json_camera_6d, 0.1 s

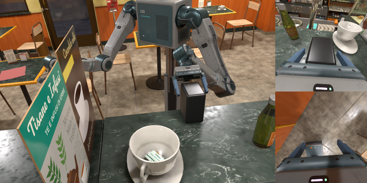R -435 25 1262, 8 84 54, -75 -31 58, 110. L 231 1 923, 10 87 -49, -99 10 -3, 110. Camera 1753, -8 -84 -54
{"right": {"position": [-0.435, 0.025, 1.262], "rotation": [-0.652, 0.454, -0.607, -0.754, -0.306, 0.581], "gripper": 0.110}, "left": {"position": [0.231, 0.001, 0.923], "rotation": [-0.028, -0.488, -0.872, -0.994, 0.102, -0.025], "gripper": 0.110}}

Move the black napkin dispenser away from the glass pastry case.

{"right": {"position": [-0.435, 0.026, 1.262], "rotation": [-0.652, 0.454, -0.607, -0.754, -0.305, 0.582], "gripper": 0.110}, "left": {"position": [0.213, -0.042, 0.887], "rotation": [-0.038, -0.562, -0.826, -0.994, 0.103, -0.024], "gripper": 0.110}}
